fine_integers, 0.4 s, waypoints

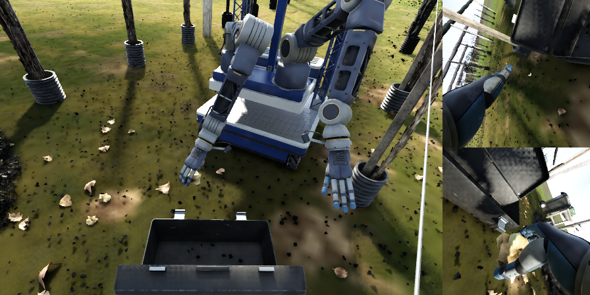R 731 -43 180, 14 -18 -97, 99 4 13, 70, tips 13 -3 104, 18 77 106, 3 81 105, -10 79 102. L 699 420 336, -3 30 -95, -96 -26 -5, 24, tips 46 -87 63, 22 -121 82, 3 -127 89, -15 -121 82. Camera 1294 330 848, -72 -33 -61, -46 89 6
73108,-4290,18007,20348,20905,-510,7012,1262,-344,10426,1776,7731,10554,310,8126,10490,-1026,7892,10200,69941,41969,33630,-23082,17593,3014,2365,4632,-8731,6278,2241,-12059,8160,343,-12652,8876,-1482,-12125,8202

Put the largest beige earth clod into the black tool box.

76021,4093,18068,16786,23374,-548,5525,1362,1556,10526,1623,6639,10568,385,7564,10527,-1026,7392,10200,69937,41978,33627,-23081,17592,3018,2403,4636,-8730,6281,2198,-12040,8127,330,-12960,8453,-1485,-12094,8192
